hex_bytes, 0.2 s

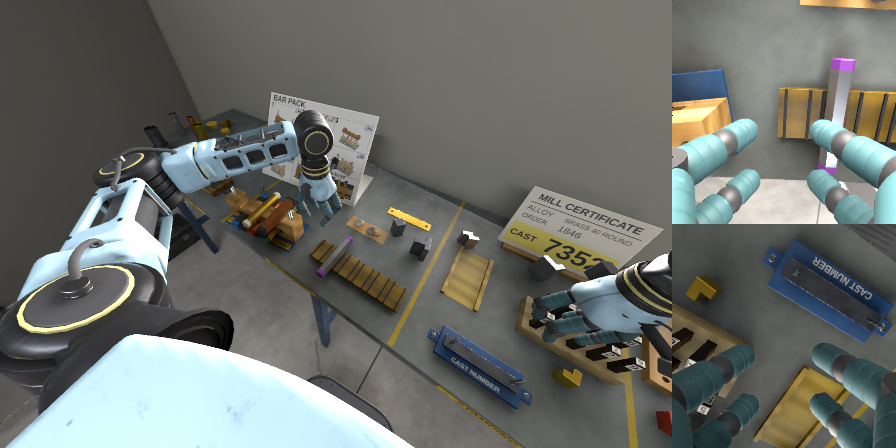R 378 398 112, 0 100 0, -100 0 9, 35, tips 18 -26 131, 19 25 131, -19 25 131, -19 -25 131. L -45 434 402, 0 100 0, 83 0 -56, 32, tips 19 24 131, 19 -24 131, -19 -24 131, -19 24 131. Base. Head 29 50. Camera 579, 0 76 65, 100 0 0

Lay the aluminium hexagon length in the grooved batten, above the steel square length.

8017FB801800800800B148008008008008008008008008008008008008509A48F7802803828B75800800800800800800800800800800800800800800800800800
